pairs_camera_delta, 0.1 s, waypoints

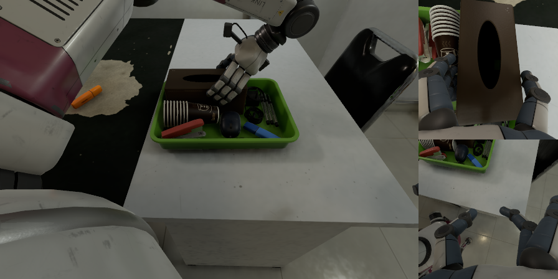R 277 51 216, -19 4 98, 95 -22 20, 41, tips 0 -30 144, 23 103 129, 0 29 146, -23 103 129. L 29 -167 548, -65 42 63, 8 -79 61, 121, tips 0 73 144, 23 -66 147, 0 -65 147, -23 -65 146. Camera 383, 0 -67 -75

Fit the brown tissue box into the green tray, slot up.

R: position x=+0 y=+0 z=+0 rotation rx=-0.3 ry=-0.3 rz=-0.5 grip=+1 thumb thumb_x=+0 thumb_y=+0 thumb_z=+0 index index_x=+0 index_y=+0 index_z=+0 middle middle_x=+0 middle_y=+0 middle_z=+0 ring ring_x=+0 ring_y=+0 ring_z=+0 | L: position x=+0 y=-1 z=+0 rotation rx=-0.2 ry=-0.1 rz=+0.2 grip=+6 thumb thumb_x=+0 thumb_y=+1 thumb_z=+1 index index_x=+0 index_y=-6 index_z=+0 middle middle_x=+0 middle_y=-7 middle_z=+0 ring ring_x=+0 ring_y=-7 ring_z=+0
